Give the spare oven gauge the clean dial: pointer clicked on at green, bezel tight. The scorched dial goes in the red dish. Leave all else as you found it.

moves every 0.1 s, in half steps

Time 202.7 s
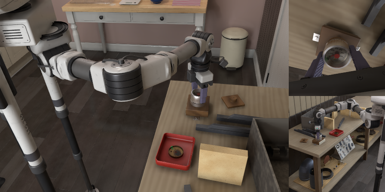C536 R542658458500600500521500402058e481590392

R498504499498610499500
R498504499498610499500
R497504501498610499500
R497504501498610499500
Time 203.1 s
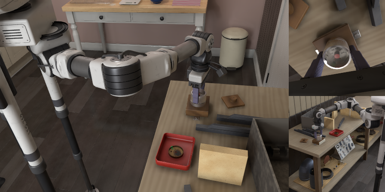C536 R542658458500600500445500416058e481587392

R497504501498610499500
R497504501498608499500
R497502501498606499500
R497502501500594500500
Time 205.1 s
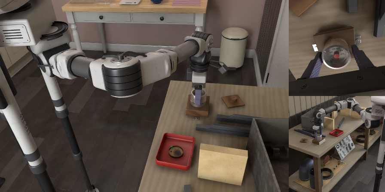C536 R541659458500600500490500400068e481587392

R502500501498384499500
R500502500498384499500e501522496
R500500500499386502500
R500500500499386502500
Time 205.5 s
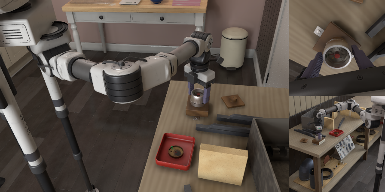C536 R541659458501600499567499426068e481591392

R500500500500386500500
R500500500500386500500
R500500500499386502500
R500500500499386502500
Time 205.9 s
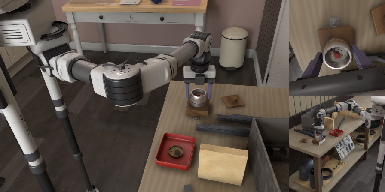C536 R541659458501600500600499500068e481593391

R500500500500388500494
R500500500500402500500
R500500500500422500500
R500500500500454500500
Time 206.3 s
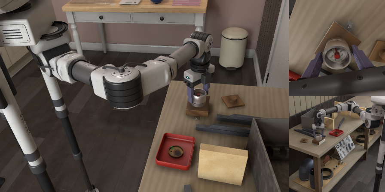C536 R541659458501600501580499560062e481595391

hold
hold
R500500500500500500486
hold
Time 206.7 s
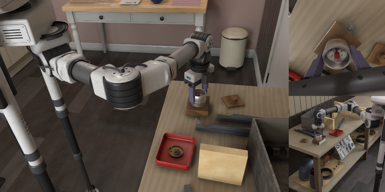C536 R541659458501600501578499563058e481595391

hold
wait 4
R500500500500530500500
R500500500500564500500
R500500500500590500500
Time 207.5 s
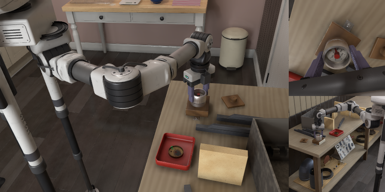C536 R541659458501600501590499544058e481594391

R500500500500604500500
R498500499500612500500e498496499
R498500499500614500500
R498500499501614498500
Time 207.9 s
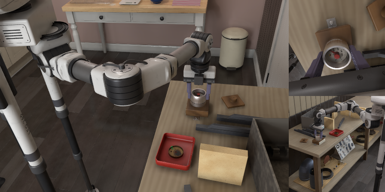C536 R542659458501600500595499468058e481593391

R498500499501614498500
R498500499501616498500
R498500499501616498500
R498500499500614500500
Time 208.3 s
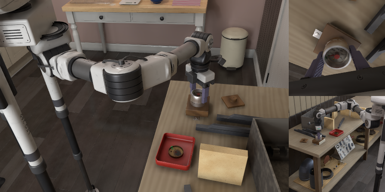C536 R542659458500600500540499408058e481590392

R498500499500614500500
R497500501500614500500
R497500501500614500500
R497500501501614498500
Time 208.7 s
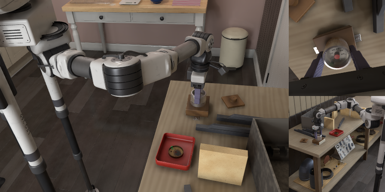C536 R542659458499600499459499409058e482587393

R497500501501614498500e499490502
R497500501501614498500
R497500501501612498500
R497500501501598498500
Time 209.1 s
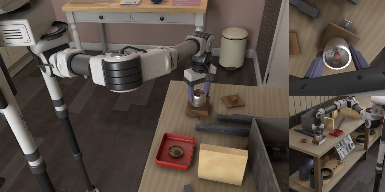C536 R542659458499600500405499468058e482584394

R497500501501578498510
R499500502501546498509
hold
hold
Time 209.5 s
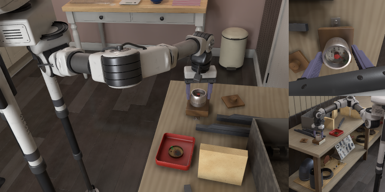C536 R541659458499600500400499505068e481582394

R500500500500496500500
R500500500500470500500
R500500500500440500500
R500500500500412500500
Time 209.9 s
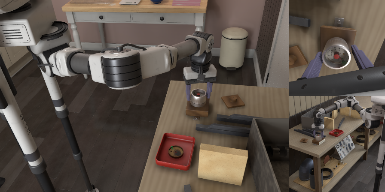C536 R541659458499600500401499484067e481583394

R500500500500394500500
R500500500498388499500
R500500500498386499500
R500500500499386502500e502520497
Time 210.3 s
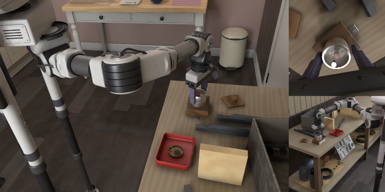C536 R541659458500600499442499418067e481586393

R500500500499386502500
R502500501500386500500
R500502500500384500500
R500500500499386502500
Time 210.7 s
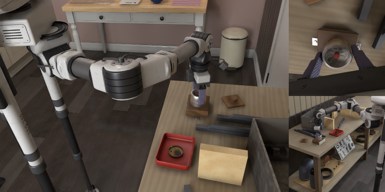C536 R541659458500600499522499402067e481590392

R500500500499386502500
R500500500500386500500
R500500500500386500500
R500500500500386500500
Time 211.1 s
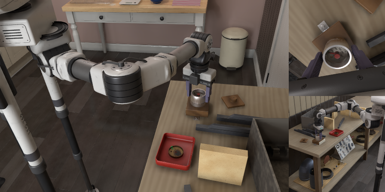C536 R541659458501600500586499450067e481592391

R500500500499386502500
R500500500499386502500e501516498
R500500500500388500495
R500500500500402500500
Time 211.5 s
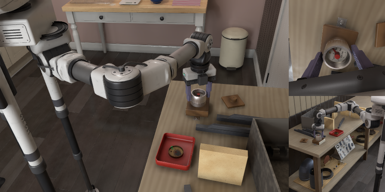C536 R541659458501600501596499529067e481595391

R500500500500420500500
R502500501500454500500
R500500500500484500500
R500500500
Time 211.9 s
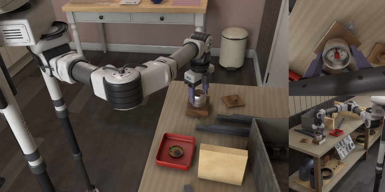C536 R541659458501600501578499562062e481595391

R500500500500500500486
hold
hold
hold
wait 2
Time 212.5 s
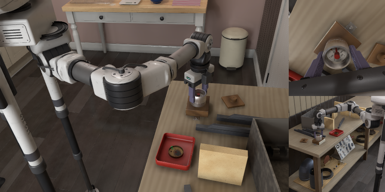C536 R541659458501600501578499563058e481595391

R500500500500528500500
R500502500500558500500
R500502500500584500500
R500502500500598500500
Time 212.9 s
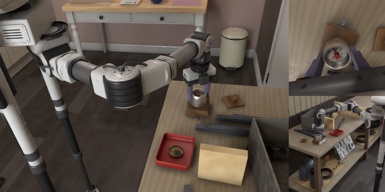C536 R541659458501600500595499531058e481594391

R498502499500604500500
R498502499500606500500
R498502499501606498500
R498502499501606498500e498496499
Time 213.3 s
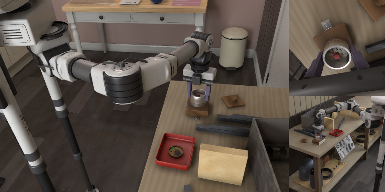C536 R542659458501600500585499448058e481592392

R498502499501606498500
R498502499500606500500
R498502499500606500500
R498502499500608500500
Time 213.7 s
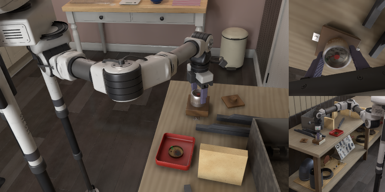C536 R542659458500600500534500406058e482590392

R498502499500608500500
R497500501500606500500
R497500501500606500500
R497500501500606500500
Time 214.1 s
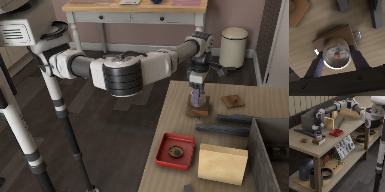C536 R542659458500600499450499414058e482587393

R497500501500606500500
R497500501500604500500e499492502
R497500501500594500500
R497500501501580498500
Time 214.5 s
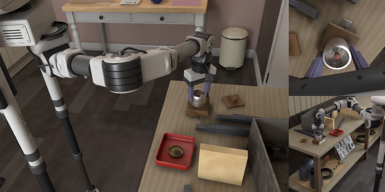C536 R542659458499600500408499461058e482585393

R497500501501562498500
R497500501500550500500
R499500502500538500500
R499500502500532500500
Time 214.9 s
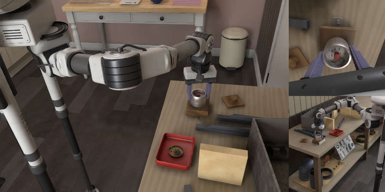C536 R541659458499600500400499496058e481583394

hold
R498500499500510500500
hold
hold
R500500500500500500500
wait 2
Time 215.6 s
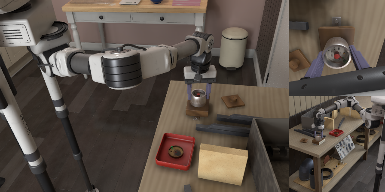C536 R542659458499600500400499502058e481583394

hold
R500500500500500500520
hold
hold
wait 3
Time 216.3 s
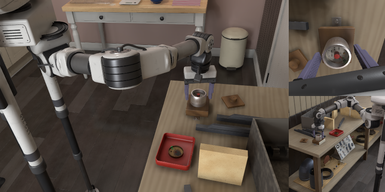C536 R542659458499600500400499502078e481583394

hold
R498492499500502500500
R497484498500506500500
R498470499
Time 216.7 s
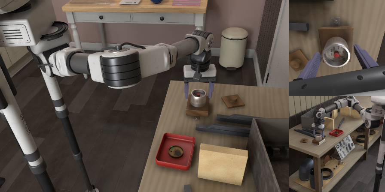C536 R541658458500600500400500504078e481582394

R500458500
R500444500
R498434499
R500428500
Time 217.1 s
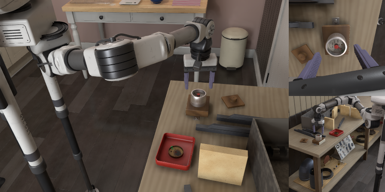C536 R541645458500600500400500505078e479576394

R500430500
R500448500
R500468500
R500484500499500502500e503506499
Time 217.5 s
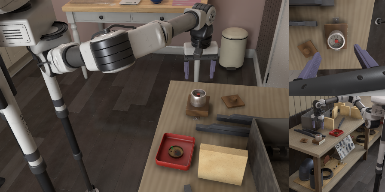C536 R541635458499600500400499505078e477571395

Re506514499
R500500500
hold
hold
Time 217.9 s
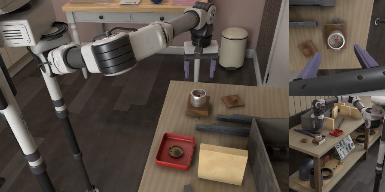C536 R541634458499600500400499505078e478573395

hold
hold
hold
hold
